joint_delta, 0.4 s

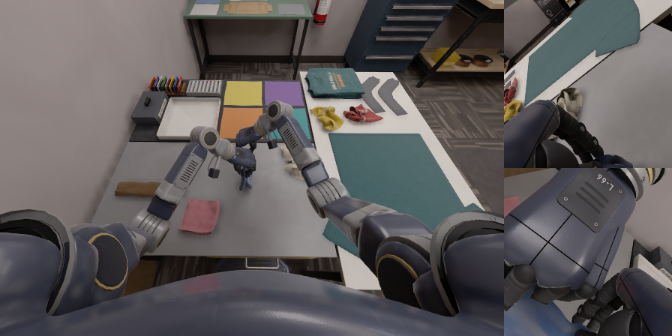R joints -2 42 -24 59 51 -84 -68, 520 25 925, 0 1 -100, -3 100 1, 0, tips 14 36 124, 25 50 125, 4 50 125, -10 43 56, -22 42 50. L joints 28 27 -53 89 54 -85 -57, 424 26 923, 1 -1 -100, -3 100 -1, 0, tips 15 -36 125, 24 -51 125, 7 -51 126, -10 -43 56, -22 -41 51. Torso joints 686. Base. Head 0 60. Camera 101 0 1530, 50 0 -87, 0 -100 0

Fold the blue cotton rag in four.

R504463494600482470565500t504526489i496487494m501488493r500500500l500500500 L536476488573493446517500t503471488i496513494m498514492r500500500l500500500 E501500
